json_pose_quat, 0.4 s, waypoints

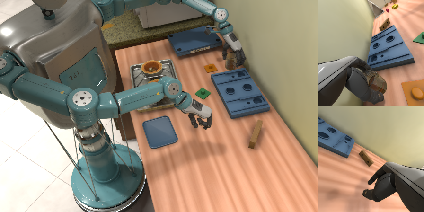R 594 100 102, 0 0 -100, 94 34 0, 9, tips 15 30 125, 15 64 126, 6 43 74. L 500 570 45, -1 -5 -100, -97 22 0, 66, tips 15 -6 125, 21 -87 126, 4 -88 125. Base. Camera 931 -526 969, -44 53 -72, 82 57 -9
{"right": {"position": [0.594, 0.100, 0.102], "rotation": [0.000, -0.575, -0.818, 0.000], "gripper": 0.009, "thumb": [0.015, 0.030, 0.125], "index": [0.015, 0.064, 0.126], "middle": [0.006, 0.043, 0.074]}, "left": {"position": [0.500, 0.570, 0.045], "rotation": [0.021, 0.623, -0.782, 0.017], "gripper": 0.066, "thumb": [0.015, -0.006, 0.125], "index": [0.021, -0.087, 0.126], "middle": [0.004, -0.088, 0.125]}, "base": [0.000, 0.000, 0.000]}

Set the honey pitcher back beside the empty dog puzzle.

{"right": {"thumb": [0.015, 0.029, 0.125]}, "left": {"position": [0.500, 0.574, 0.116], "index": [0.021, -0.086, 0.126]}}
